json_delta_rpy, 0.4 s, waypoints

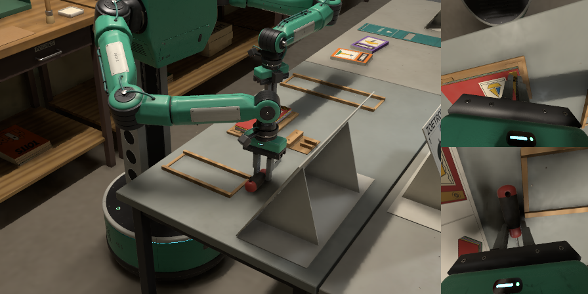R 696 -240 16, 2 -5 -100, -98 -20 -1, 26. L 463 84 48, 1 0 -100, 28 96 1, 7. Base. Camera 1470 -1242 897, -58 62 -53, 73 68 0

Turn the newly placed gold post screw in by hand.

{"right": {"position": {"x": -0.1, "y": -0.1, "z": 0.2}, "rotation": {"roll": 0.1, "pitch": 0.3, "yaw": 0.0}, "grip": 0.00}, "left": {"position": {"x": 0.2, "y": -0.8, "z": 0.3}, "rotation": {"roll": 0.4, "pitch": 0.4, "yaw": -52.0}, "grip": 0.00}, "base": {"forward": -0.3, "left": -0.2, "turn_left": 0.0}}
